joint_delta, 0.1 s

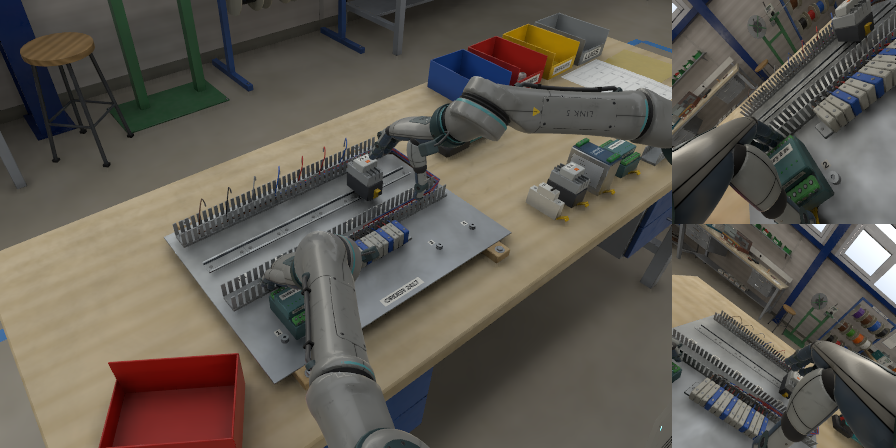R joints 134 39 66 91 61 83 -139, 635 -151 225, 16 3 -99, 96 -22 15, 93, tips 15 -10 122, 21 104 119, 4 105 123, -13 106 120, -28 102 98. L joints 113 26 64 78 73 58 -154, 680 55 44, 1 0 -100, -97 24 -1, 93, tips 15 10 122, 21 -103 119, 4 -105 123, -13 -106 119, -28 -102 98. Torso joints 708. Camera 241 479 766, 48 -57 -67, -77 -64 0

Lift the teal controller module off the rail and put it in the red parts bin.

Rt500499499i500501500m500501500r500500500l500500500 L492499494505488490521487t500488500i500511503m500512500r500512500l500508504
